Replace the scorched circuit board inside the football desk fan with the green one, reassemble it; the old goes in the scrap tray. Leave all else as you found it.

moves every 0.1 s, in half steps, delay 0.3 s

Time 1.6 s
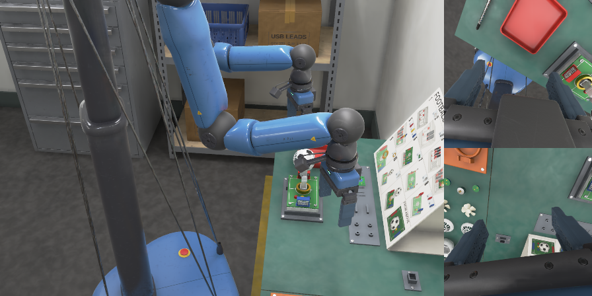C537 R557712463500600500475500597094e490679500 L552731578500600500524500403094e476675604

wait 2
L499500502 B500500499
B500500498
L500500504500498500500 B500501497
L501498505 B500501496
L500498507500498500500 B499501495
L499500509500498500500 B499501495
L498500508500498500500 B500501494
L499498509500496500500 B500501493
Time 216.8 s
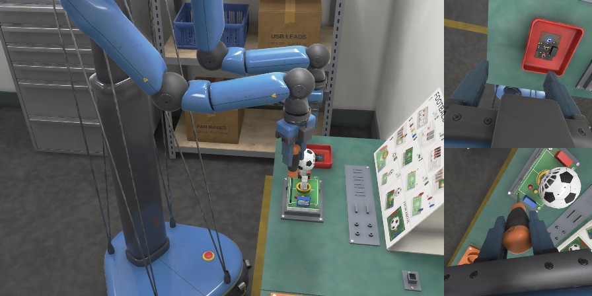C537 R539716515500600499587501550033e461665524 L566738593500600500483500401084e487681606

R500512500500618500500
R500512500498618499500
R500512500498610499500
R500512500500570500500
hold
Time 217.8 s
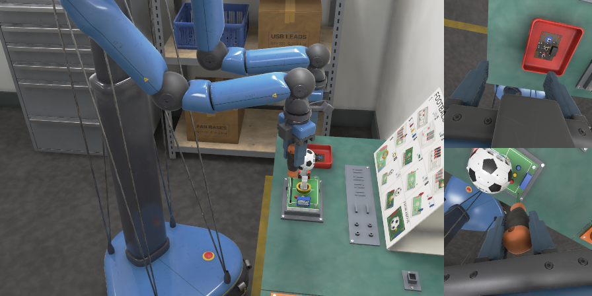C537 R540716515500600500553500415033e461665524 L566738593500600500483500401084e487681606

R499494502500418500500
R497496501500398500500
R496498500500388500500
R498500499500384500500
R498500499500384500500
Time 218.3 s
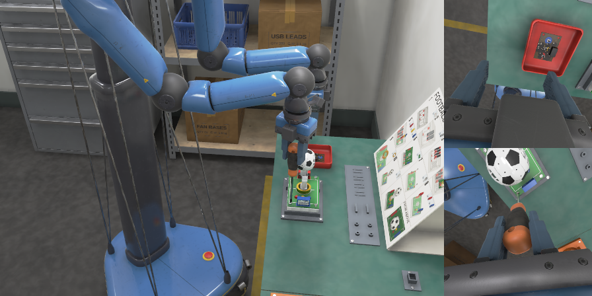C537 R540715515500600500581500441033e461665524 L567738593500600500483500401084e487681606

R499498497500384500500
R499500497499384502500
R500500500499382502500
R500498500500382500500
R500498500502384501500
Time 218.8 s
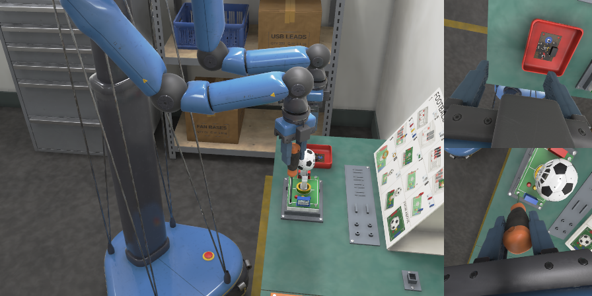C537 R539715514500600500589500546033e460666524 L566738593500600500483500401084e487681606

R501500498502384501500
R501500498500382500500
R500500500500384500500
R500498500500384500500
R502498501500382500500
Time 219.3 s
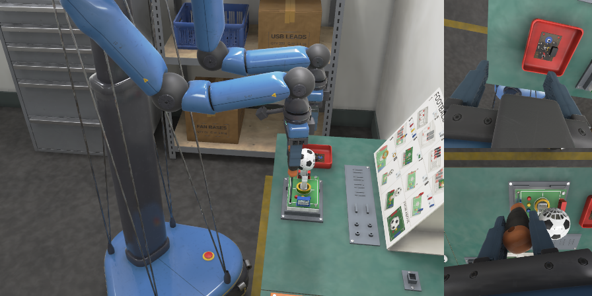C537 R539715514500600500498500600033e461665524 L566738593500600500483500401084e487681606

R502498501500384500500
R502500501500384500500
R500500500500382500500
R500498500500382500500
R501498503500384500500
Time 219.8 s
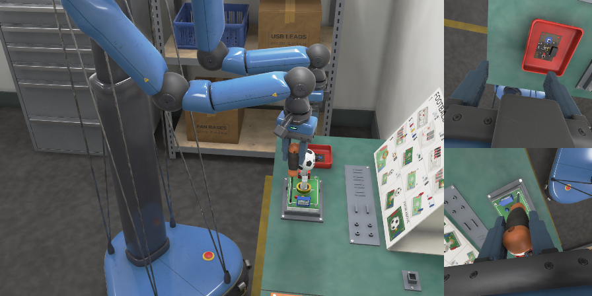C537 R540715514500600500405500531033e461665524 L566738593500600500483500401084e487681606

R501500503501400498500
R500508500501482498500
R498516499500570500500
R501512498500610500500
R498512499500616500500
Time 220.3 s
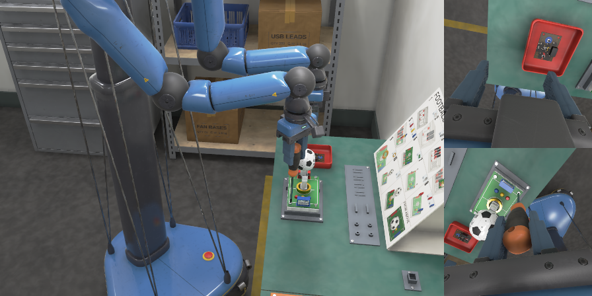C537 R540715514500600500420500440033e461665524 L566738593500600500483500401084e487681606

R498512499500618500500
R498512499500618500500
R498512499500618500500
R498512499500618500500
R498512499498618499500
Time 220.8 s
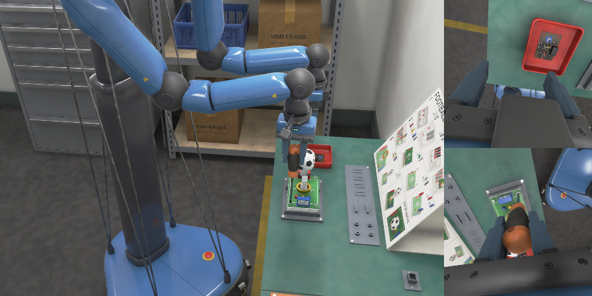C537 R540716514500600500407500537033e461665524 L566738593500600500483500401084e487681606

R497512501498618499500
R498512499498620499500
R498512499501620498500
R498512499501618498500
R499512502498618499500
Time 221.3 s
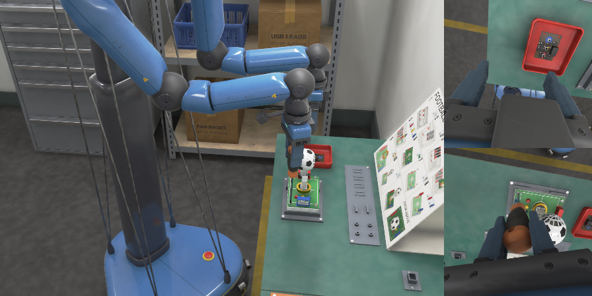C537 R539716514500600500493500600033e461665524 L566738593500600500483500401084e487681606

R499512502498618499500
R500512500500618500500
R500512500500618500500
R500512500500618500500
R500512500498618499500
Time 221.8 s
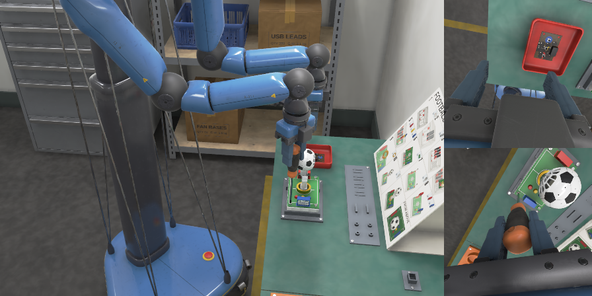C537 R539716515500600500587500550033e461665524 L566738593500600500483500401084e487681606

R500512500498618499500
R500512500498618499500
R500512500501610498500
R498512499501570498500
R500512500500526500500
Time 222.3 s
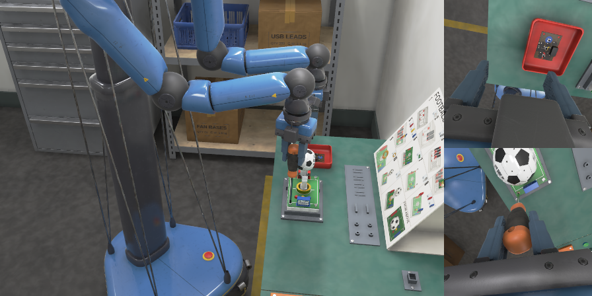C537 R540716515500600500583500444033e461665524 L566738593500600500483500401084e487681606

R500512500
hold
R498510499501498498500
R498502499501490498500
R498494499500478500500
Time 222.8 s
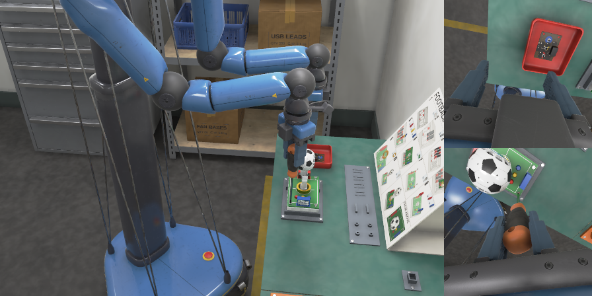C537 R540716515500600500552500415033e461665524 L566738593500600500483500401084e487681606

R500492500500448500500
R499494502500418500500
R497496501500398500500
R496498500500388500500
R498500499500384500500
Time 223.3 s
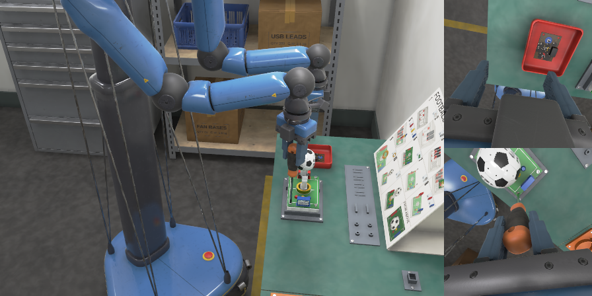C537 R540715515500600500575500434033e461665524 L567738593500600500483500401084e487681606

R498500499500384500500
R499500497500384500500
R499500497502382501500
R500498500499384502500
R500498500500384500500
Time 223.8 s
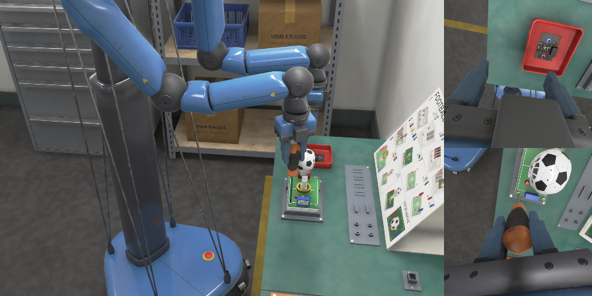C537 R539715515500600500597500525033e460666524 L566738593500600500483500401084e487681606

R500500500500382500500
R501500498500382500500
R501498498500384500500
R501498498500384500500
R502500501500382500500
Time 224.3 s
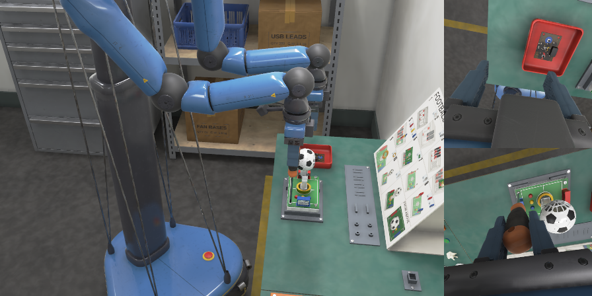C537 R539715514500600500509500600033e461665524 L566738593500600500483500401084e487681606

R502500501500384500500
R502498501500384500500
R500498500500382500500
R499498502500384500500
R499500502500384500500
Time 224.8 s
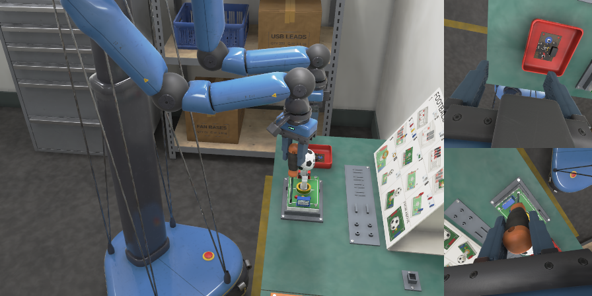C537 R540715514500600500414500551033e461665524 L566738593500600500483500401084e487681606

R501500503500384500500
R502500501500400500500
R500508500500482500500
R498516499500570500500
R499512497501610498500
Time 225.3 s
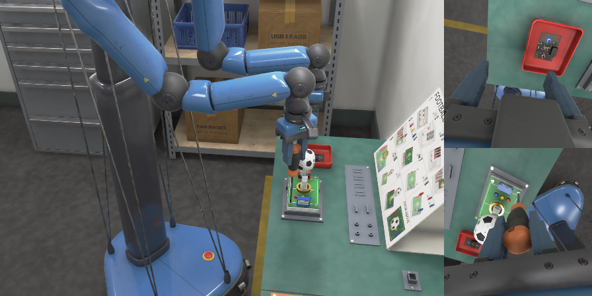C537 R540715514500600500415500447033e461665524 L566738593500600500483500401084e487681606

R498512499501616498500
R498512499500618500500
R500512500500618500500
R498512499500618500500
R498512499500618500500
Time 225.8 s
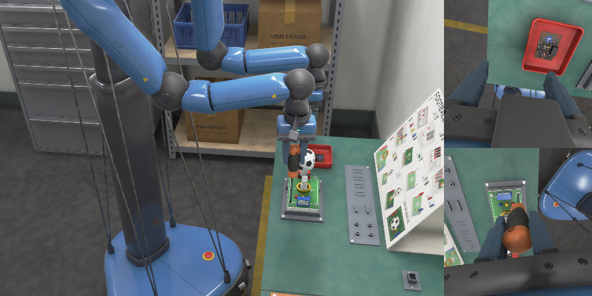C537 R540716514500600500401500515033e461665524 L566738593500600500483500401084e487681606

R498512499498618499500
R498512499498618499500
R498512499499618497500
R498512499498618499500
R500512500500618500500
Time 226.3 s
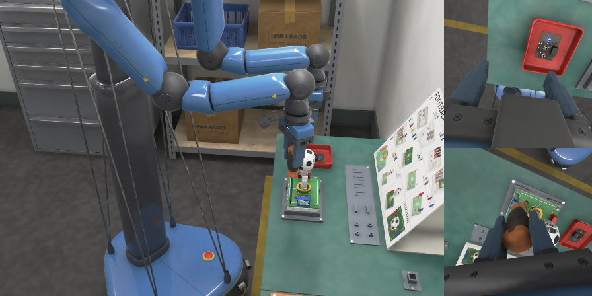C537 R540716514499600500471500596033e461665524 L566738593500600500483500401084e487681606

R500512500500620500500
R499512502498618499500
R499512502498618499500
R498512499499618497500
R498512499501618498500
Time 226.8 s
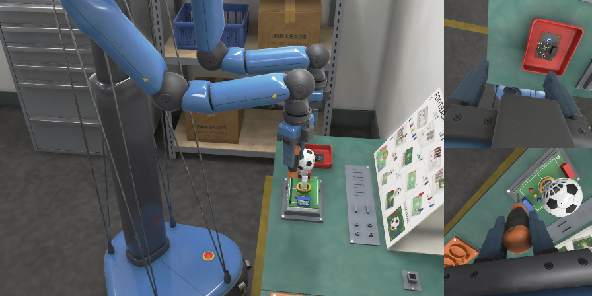C537 R539716514499600500574500568033e461665524 L566738593500600500483500401084e487681606

R500512500500620500500
R502512501500620500500
R500512500500618500500
R500512500500610500500
R500512500500568500500
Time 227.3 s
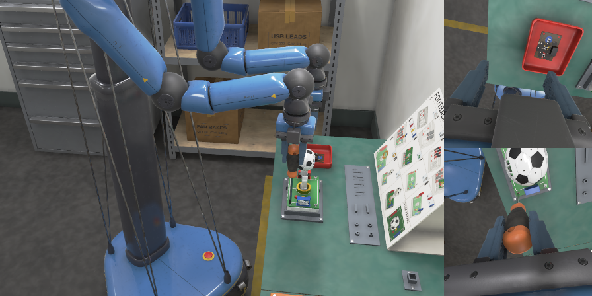C537 R540716515500600500593500463033e461665524 L566738593500600500483500401084e487681606

R500512500500524500500
hold
hold
R498502499501492498500
R498494499501476498500
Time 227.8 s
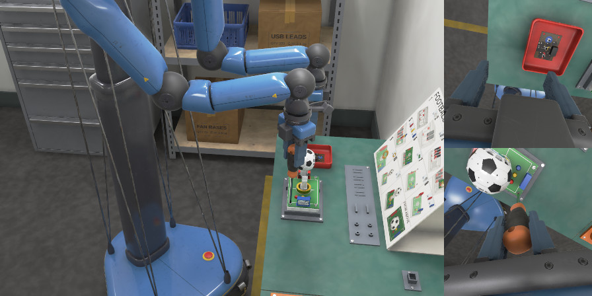C537 R540716515499600500552500415033e461665524 L566738593500600500483500401084e487681606

R498492499500446500500
R497494501500418500500
R497496501500400500500
R497498501500388500500
R498498499500384500500
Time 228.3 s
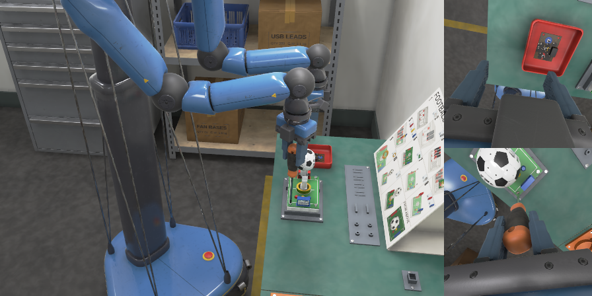C537 R540715514500600500575500434033e461665524 L567738593500600500483500401084e487681606

R498500499500384500500
R501500498500382500500
R501500498500382500500
R500498500500384500500
R498498499499384502500
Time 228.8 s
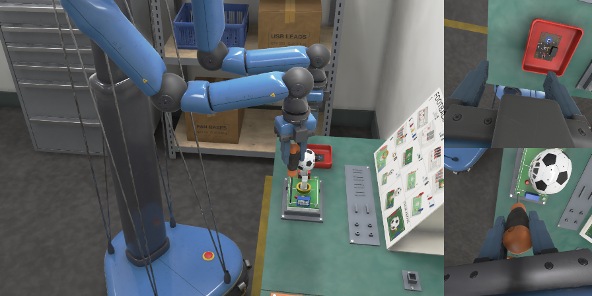C537 R539715514500600500593500536033e460666524 L566738593500600500483500401084e487681606

R498500499499384502500
R501500498500384500500
R501500498500382500500
R500498500500382500500
R502498501500384500500
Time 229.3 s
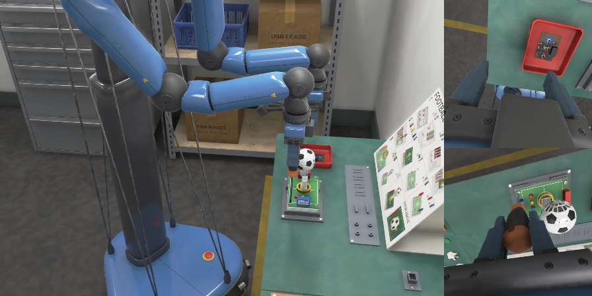C537 R539715514500600500509500600033e461665524 L566738593500600500483500401084e487681606

R502500501500384500500
R502500501500384500500
R502498501500384500500
R502498501500382500500
R500498500500382500500
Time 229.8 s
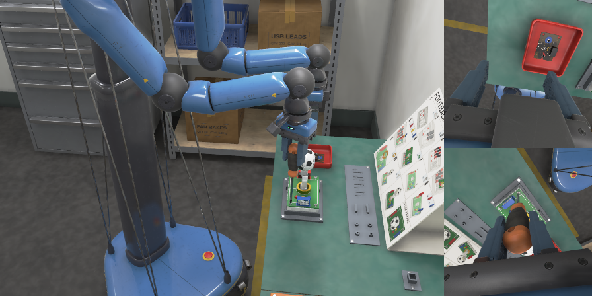C537 R540715514500600500414500551033e461665524 L566738593500600500483500401084e487681606

R499498502500384500500
R499500502500400500500
R500510500500482500500
R500518500500570500500
R501512498500610500500
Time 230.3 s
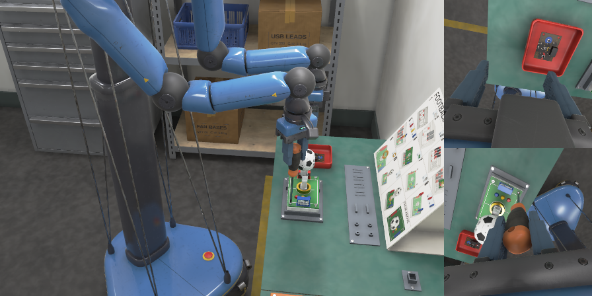C537 R540715514500600500416500446033e461665524 L566738593500600500483500401084e487681606

R498512499498618499500
R498512499500620500500
R499512497501610498500
R499512497501568498500
R500512500500524500500
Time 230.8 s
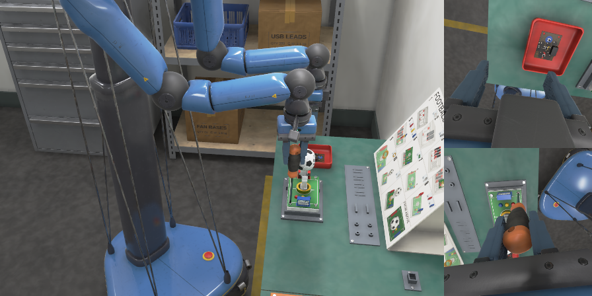C537 R540716514500600499401500515033e461665524 L566738593500600500483500401084e487681606

R500512500498506499500
hold
hold
R499512497501550498500
R498512499501600498500
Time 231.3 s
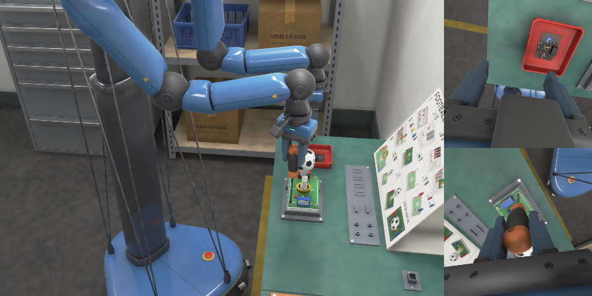C537 R540716514499600500416500554033e461665524 L566738593500600500483500401084e487681606

R498512499498618499500
R500512500498618499500
R498512499498620499500
R498512499498616499500
R498512499498588499500
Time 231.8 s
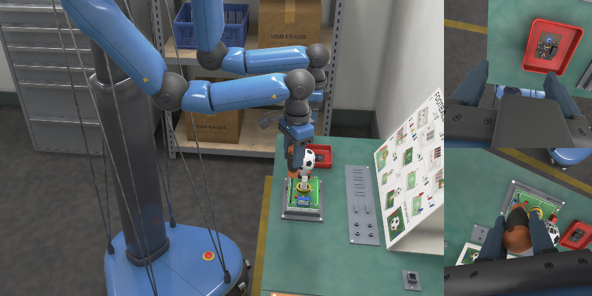C537 R540716514500600500470500595033e461665524 L566738593500600500483500401084e487681606

R501500498500492500500
hold
hold
hold
hold
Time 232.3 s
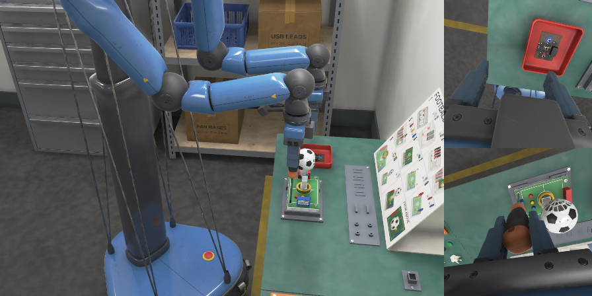C537 R539716514500600500525500597033e461665524 L566738593500600500483500401084e487681606

R499502502499522497500
R497504501499542497500
R498504499499530497500
R500504500500512500500
R501504498500506500500
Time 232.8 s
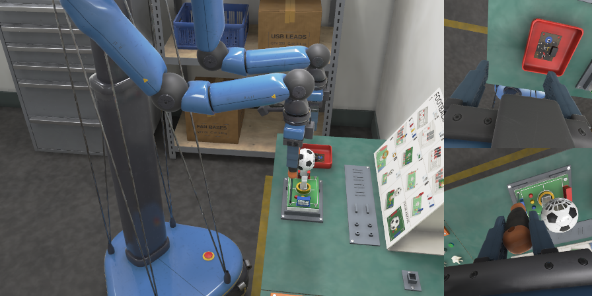C537 R539716514500600500526500596033e461665524 L566738593500600500483500401084e487681606

hold
R500504500500502500500
R500504500498494499500
R500500500499484497500
R501490498501486498500
R501478498500488500500
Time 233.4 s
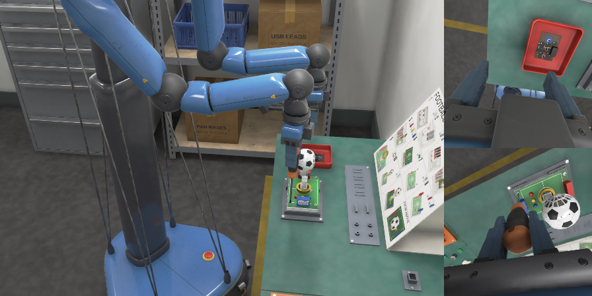C537 R539716514500600500538500593033e460665524 L566738593500600500483500401084e487681606

R504470500500458500500
R509468501500420500500
R523468497500404500500
R538470495499402502500
R549478492499402502500
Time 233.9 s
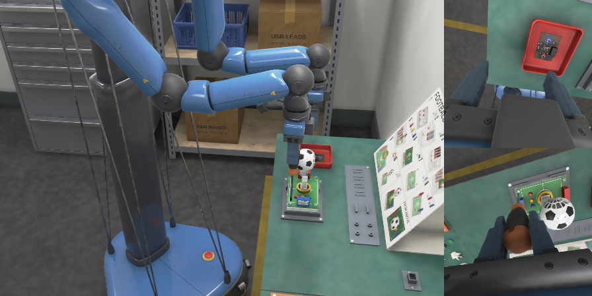C537 R540712514501600500517500599033e461665524 L566738593500600500483500401084e487681606

R555486491500402500500
R549492492501402498500
R541494494499402497500
R528498496498400499500
R517502499500400500500
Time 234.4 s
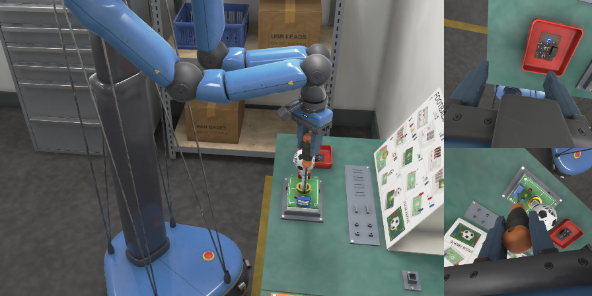C537 R549706513500600500438500578033e472656522 L566738593500600500483500401084e487681606

R509506501500402500500
R504506500500402500500
R502504501500400500500
R500502500501408498500
R499502502500444500500
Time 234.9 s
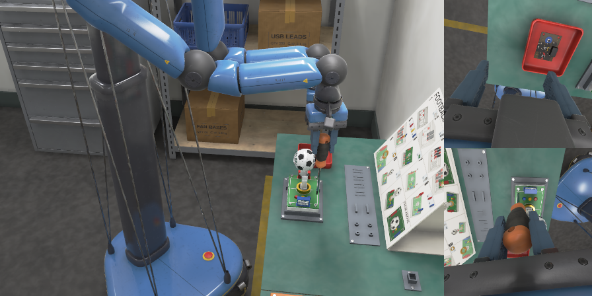C537 R558706512500600500400500495033e478649522 L566738593500600500483500401084e487681606

R500500500500480500500
R500498500
hold
hold
R498510499
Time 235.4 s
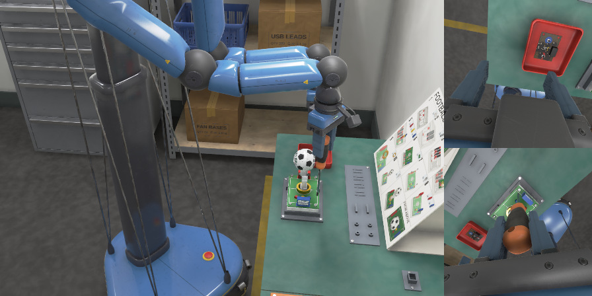C537 R558707512500600500429500430033e479649522 L566738593500600500483500401084e487681606

R498520496
R498524496
R499522497
R500518500
R500514500500508500500
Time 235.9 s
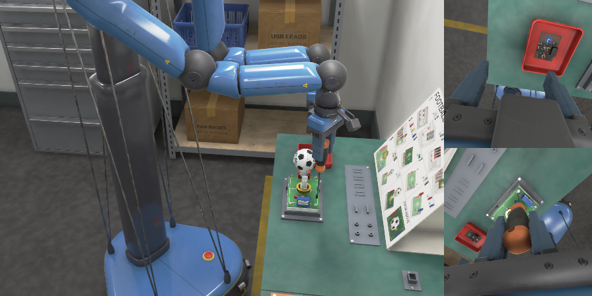C537 R558710511500600500429500430033e478649522 L566738593500600500483500401084e487681606

R500516500500550500500
R500518500498594499500
R500510500498612499500
R498510499498616499500
R498510499501618498500
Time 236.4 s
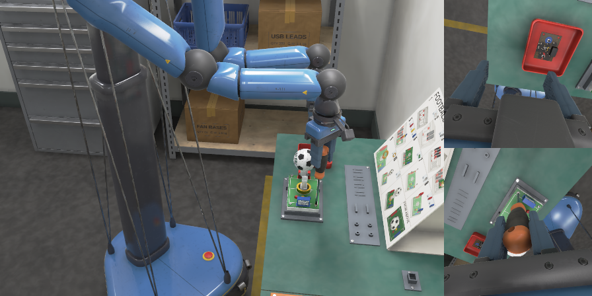C537 R558715511500600500418500442033e479649521 L566738593500600500483500401084e487681606

R499510497501618498500
R498510499500616500500
R498510499498616499500
R497510501498618499500
R497510501499618497500
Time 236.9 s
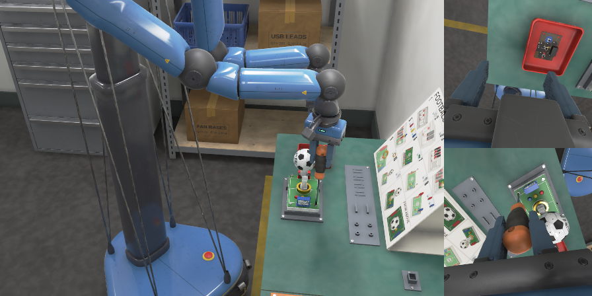C537 R557715511500600500417500556033e479648521 L566738593500600500483500401084e487681606

R497510501499616497500
R500510500500618500500
R500510500500618500500
R500510500500618500500
R499510502499616497500
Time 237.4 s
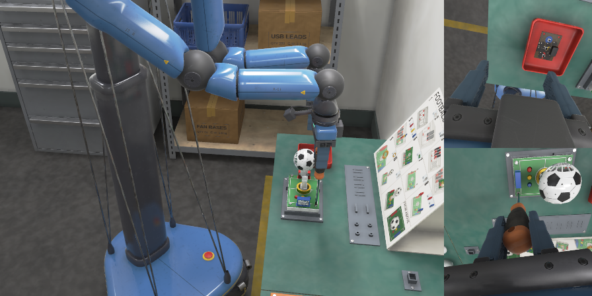C537 R557715511500600500503500600033e478649521 L566738593500600500483500401084e487681606

R499510502499616497500
R500510500501618498500
R500510500501618498500
R502510501500616500500
R502510501500616500500
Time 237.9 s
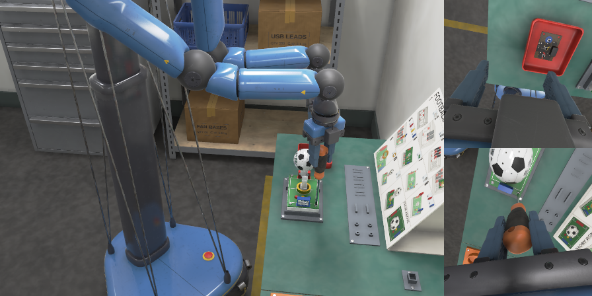C537 R557715512500600500596500530033e478649522 L566738593500600500483500401084e487681606

R500510500500618500500
R500510500499610497500
R500510500499568497500
hold
hold
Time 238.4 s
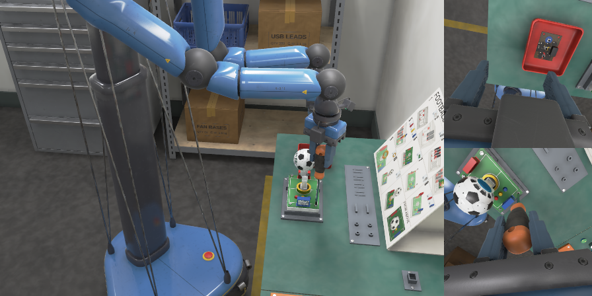C537 R558715512500600500569500427033e479648522 L566738593500600500483500401084e487681606

hold
R500500500500490500500
R500492500500476500500
R498490499500448500500
R498494499500418500500
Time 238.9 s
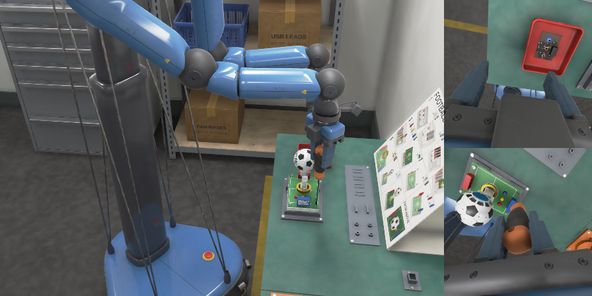C537 R557715512500600499553499415033e479649522 L566738593500600500483500401084e487681606

R497498501500398500500
R497498501500388500500
R498498499500384500500
R498500499502382501500
R498500499501382503500
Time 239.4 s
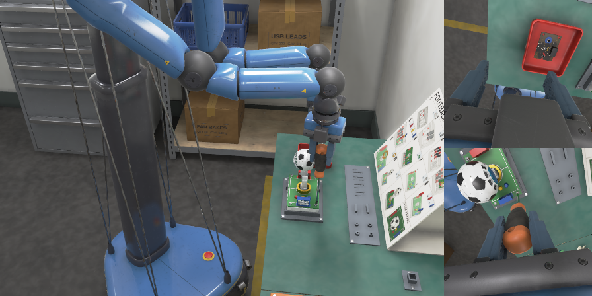C537 R557714512500600499591499460033e478650522 L566738593500600500483500401084e487681606

R499498497500384500500
R498498499500384500500
R498500499500384500500
R500500500500382500500
R501498498500382500500
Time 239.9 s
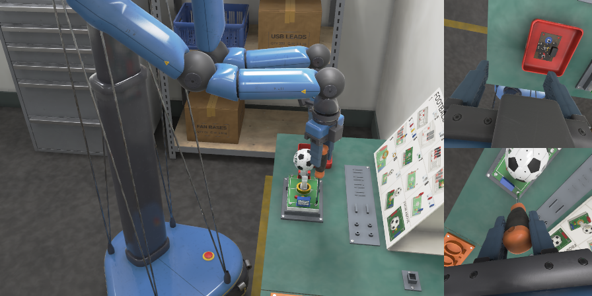C537 R557714511500600500569500573033e478650521 L566738593500600500483500401084e487681606

R501498498500384500500
R501500498500384500500
R502500501500384500500
R502498501498384499500
R502498501498382499500
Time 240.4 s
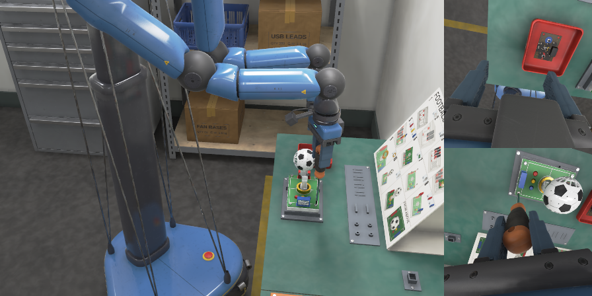C537 R557714511500600500464500593033e478650521 L566738593500600500483500401084e487681606

R502498501500382500500
R502498501500384500500
R500500500500384500500
R499500502500384500500
R499500502500400500500
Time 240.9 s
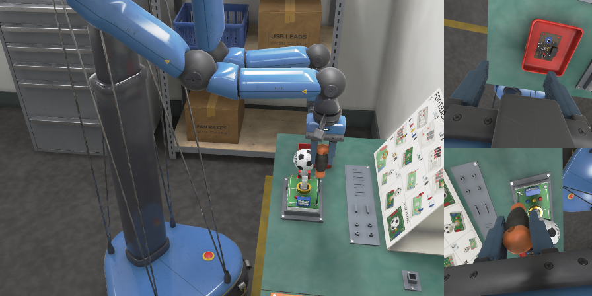C537 R558714511500600500400500508033e478649521 L566738593500600500483500401084e487681606

R499508502500482500500
R500516500500570500500
R501512498500608500500
R499510497499616497500
R498510499499618497500
